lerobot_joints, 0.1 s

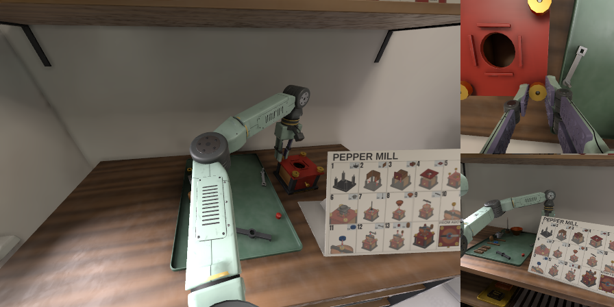R joints -18 105 81 69 79 104 109, 801 -187 113, 0 0 -100, -30 95 0, 23. Torso joints 608. Base. Camera 244 5 495, 82 5 -57, 6 -100 0
{"j1.pos": -17.7, "j2.pos": 105.2, "j3.pos": 80.8, "j4.pos": 68.6, "j5.pos": 78.7, "j6.pos": 103.9, "j7.pos": 109.0, "grip.pos": 19, "t1.pos": 607.7, "forward.pos": 0.0, "left.pos": 0.0, "turn_left.pos": 0.0}

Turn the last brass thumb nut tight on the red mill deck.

{"j1.pos": -17.7, "j2.pos": 104.9, "j3.pos": 80.4, "j4.pos": 68.5, "j5.pos": 79.2, "j6.pos": 104.2, "j7.pos": 118.2, "grip.pos": 13, "t1.pos": 607.7, "forward.pos": -0.1, "left.pos": 0.0, "turn_left.pos": 0.0}
